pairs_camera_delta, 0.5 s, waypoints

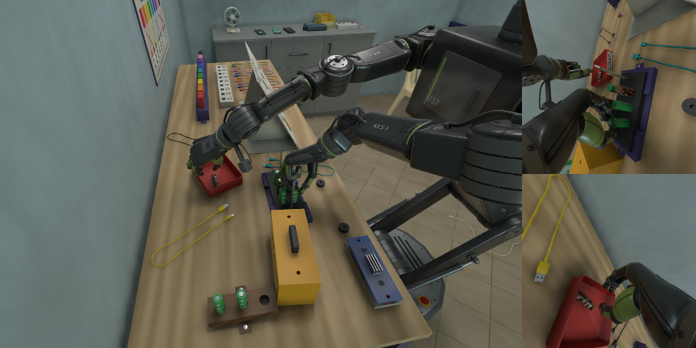R -159 -14 765, -11 38 92, -96 19 -20, 27, tips 15 26 124, 24 68 125, 7 68 125, -10 40 63, -21 39 58. L 93 35 694, -16 91 39, 88 31 -36, 17, tips 10 -29 124, 24 -62 125, 6 -60 124, -10 -43 56, -22 -42 51. Base. Camera 566, 0 -74 -67

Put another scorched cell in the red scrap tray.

R: position x=+0 y=+0 z=+0 grip=+1 thumb thumb_x=+0 thumb_y=+0 thumb_z=+0 index index_x=+0 index_y=+0 index_z=+0 ring ring_x=+0 ring_y=+0 ring_z=+2 little little_x=+0 little_y=+0 little_z=+1 | L: position x=-8 y=-44 z=-63 rotation rx=+1.0 ry=+0.3 rz=-0.4 grip=+3 thumb thumb_x=+3 thumb_y=+0 thumb_z=+0 index index_x=+0 index_y=-2 index_z=+0 middle middle_x=+0 middle_y=-4 middle_z=+0 ring ring_x=+0 ring_y=+2 ring_z=+6 little little_x=+0 little_y=+2 little_z=+4 | base forward=+0 left=+0 turn_left=+0.0
